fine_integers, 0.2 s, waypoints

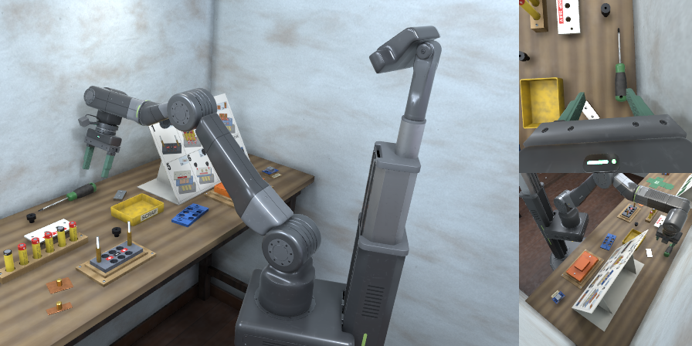R 718 -241 919, 15 33 -93, 92 -39 1, 76. Base. Camera 15 1059 1587, 12 -90 -41, -98 -17 8
71817,-24111,91930,-24192,-16148,-4701,7600,0,0,0

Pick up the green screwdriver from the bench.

73037,-24301,90787,-24345,-15698,-4803,7600,-8,-1,0
